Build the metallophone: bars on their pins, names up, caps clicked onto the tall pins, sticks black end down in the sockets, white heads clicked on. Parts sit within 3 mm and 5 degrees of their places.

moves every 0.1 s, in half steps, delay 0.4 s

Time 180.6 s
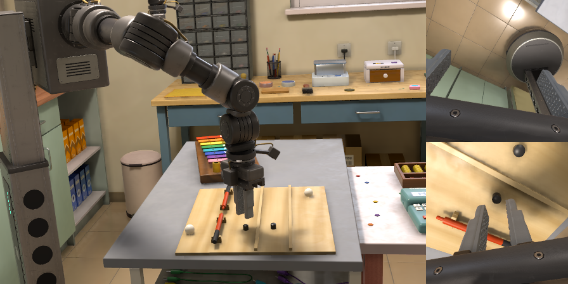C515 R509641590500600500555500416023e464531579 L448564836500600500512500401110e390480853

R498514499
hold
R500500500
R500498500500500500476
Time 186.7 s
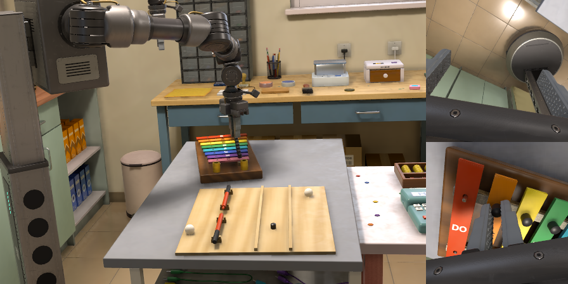C515 R512637761501600500555499416011e497540708 L447564836500600500512500401110e390480853

hold
R500528500
R500516500
R500506500
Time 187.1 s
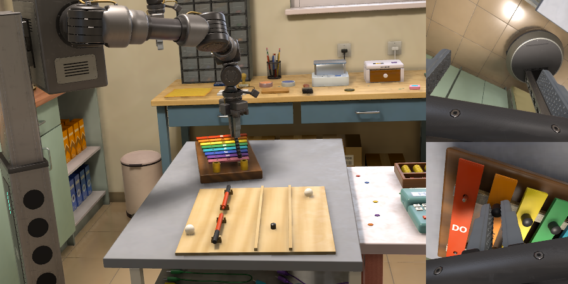C515 R512637761501600500554500416011e497541709 L447564836500600500512500401110e390480853

R500496500
R500494500
hold
hold
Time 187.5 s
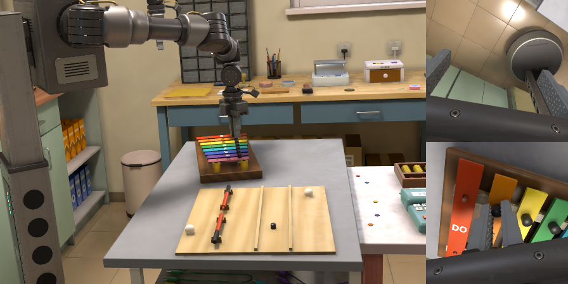C515 R512637761501600500555499416011e497540708 L447565836500600500512500401110e390480853

hold
hold
R499494502500500500511
hold
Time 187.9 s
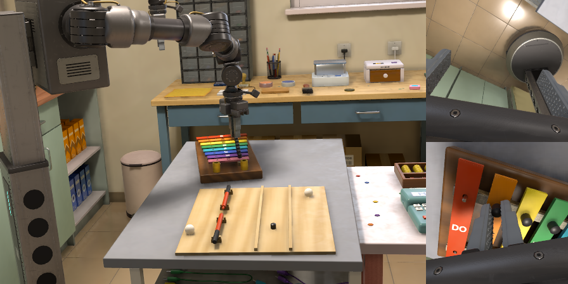C515 R512637761500600499555499416011e498540708 L448565836500600500512500401110e390480853

hold
hold
hold
hold
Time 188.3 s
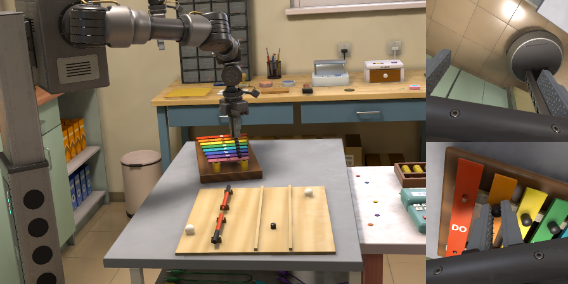C515 R512637761500600499555499416017e497540709 L448564836500600500512500401110e390480853

hold
hold
R499502497
hold
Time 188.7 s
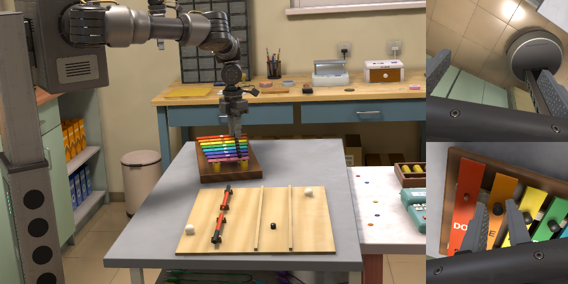C515 R512636761500600499555499416022e498540708 L448565836500600500512500401110e390480853

hold
hold
R501480498
R501462490
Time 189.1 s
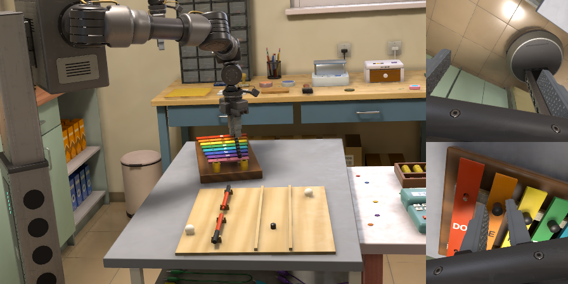C515 R512636761500600499555499416022e498540708 L448565836500600500512500401110e390480853

R505452459
R505460426
R510472398
R510486385e541480387
R511498384e532482388
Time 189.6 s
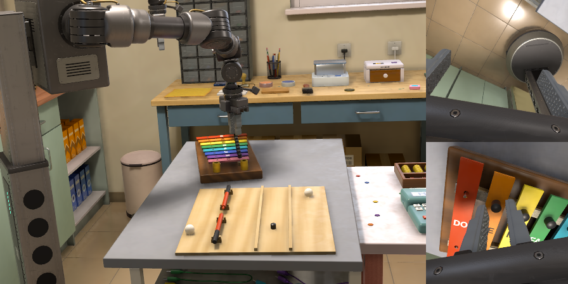C515 R512633760500600499555499416022e499537707 L448565836500600500512500401110e390480853

R508502385e524488388
R510504385
R511506384
R511506382
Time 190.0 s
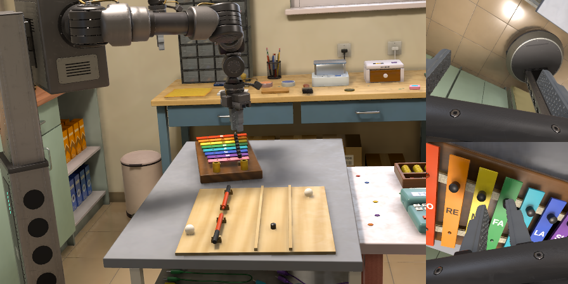C515 R513627742501600500555499416022e507532688 L448565836500600500512500401110e390480853

R509506381
R511506384
R511506384
R510506385
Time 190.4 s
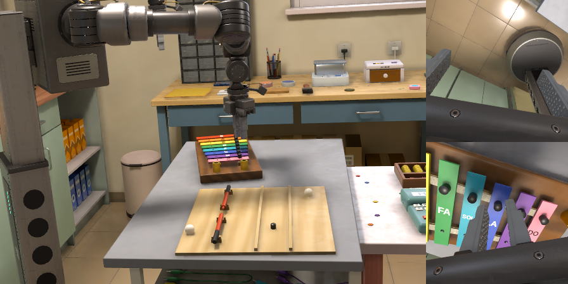C515 R515628717500600500555500416022e511531660 L448565836500600500512500401110e390480853

R509506383e473492395
R511506384e469490402
R511504384
R511506384
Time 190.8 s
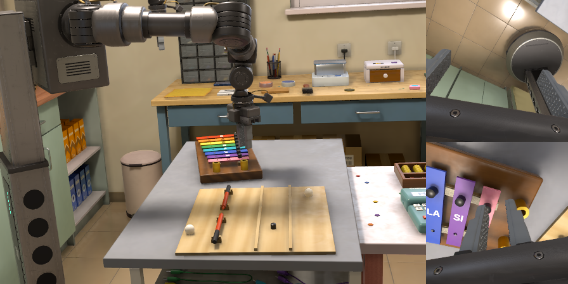C515 R517629696500600500555500416022e509531644 L448565836500600500512500401110e390480853

R509508383
R511506384
R511504384
R511504382500500500500
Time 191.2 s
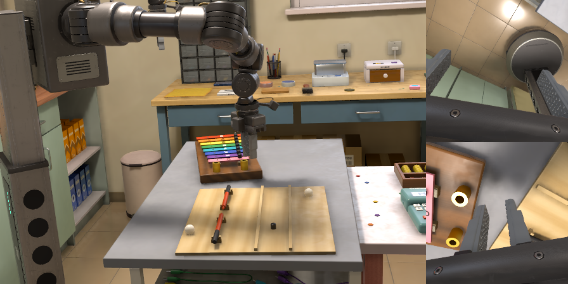C515 R519630670500600500555500416022e501529619 L448564836500600500512500401110e390479854

R511506384
R510506385
R511506384
R510504385
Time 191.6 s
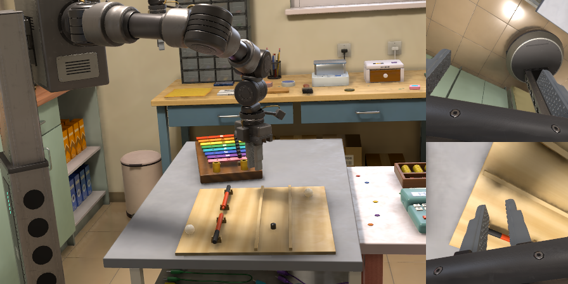C515 R521631650500600500555500416022e494529606 L448565836500600500512500401110e390479854

R511506384500500500500
R509506387
R509508389
R508512399
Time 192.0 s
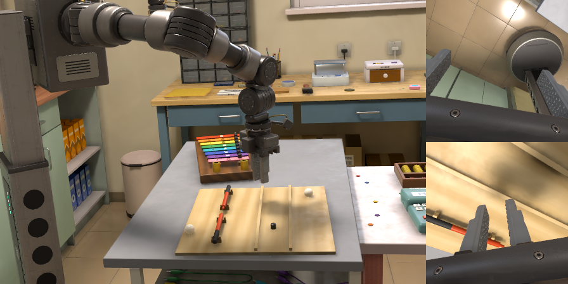C515 R523632627500600500555500416022e483530594 L448565836500600500512500401110e390479854

R509518408
R506524430
R505526458
R502520480
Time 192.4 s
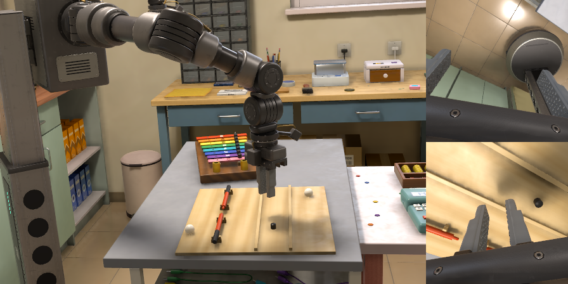C515 R525634604500600500555500416022e476530588 L448564836500600500512500401110e390479854

hold
hold
hold
hold
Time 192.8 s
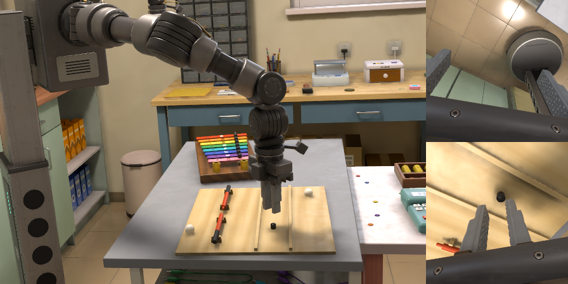C515 R526638590500600500555500416022e476532588 L448564836500600500512500401110e390479854

hold
R499498502
hold
hold
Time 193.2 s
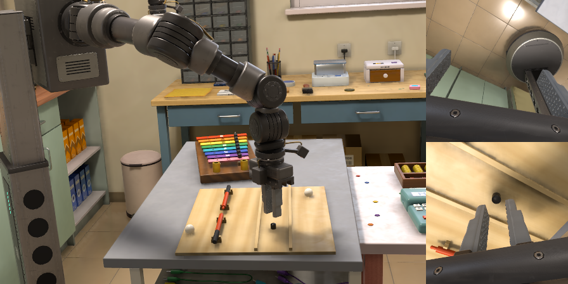C515 R526639589500600500555500416022e476532588 L448565836500600500512500401110e390479854

hold
R500512500
R502526501
R499534502
R499534502
R500530500
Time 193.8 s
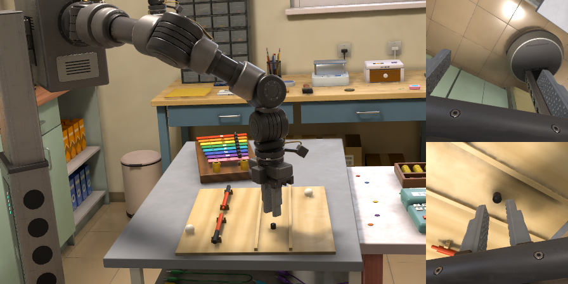C515 R526639589500600500555500416022e476532588 L448565836500600500512500401110e390479854

R500524500
R500514500
hold
hold
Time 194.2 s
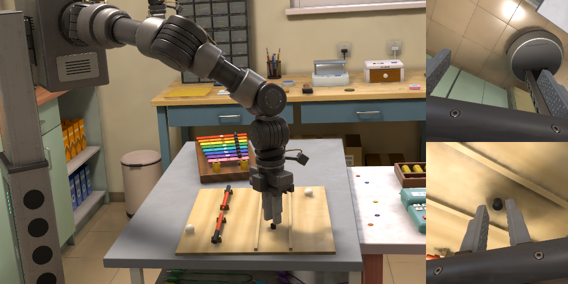C515 R526645589500600500555500416022e478535590 L448565836500600500512500401110e390479854

R500498500500500500477
hold
hold
hold
